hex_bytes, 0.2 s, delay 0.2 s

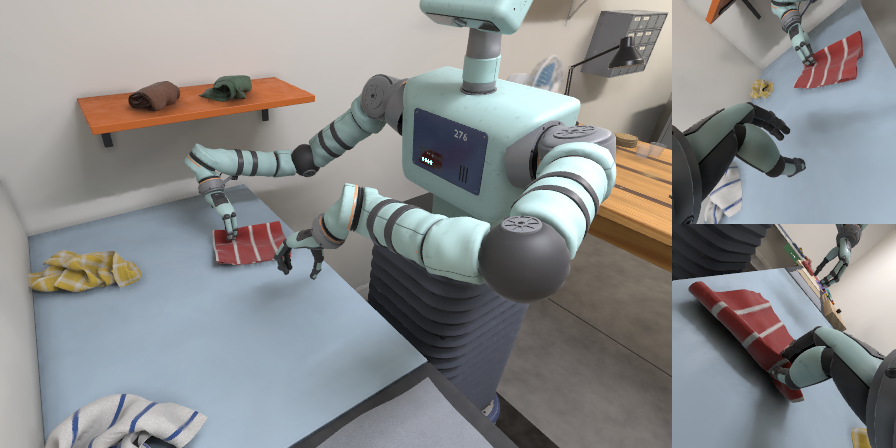R -253 590 865, 7 99 -10, 53 -12 -84, 0, tips 14 36 102, 17 49 105, 4 47 104. L -52 501 619, -5 100 2, 95 6 -32, 40, tips 13 -13 104, 18 -66 106, 4 -66 106. Base. Camera 1414, 2 53 85, 100 -3 0

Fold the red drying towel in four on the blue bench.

7F972F7F07DB80B7FFFFF80080080080080080080080080070686D7DA80A7FE71981C800800800800800800800800800800800800
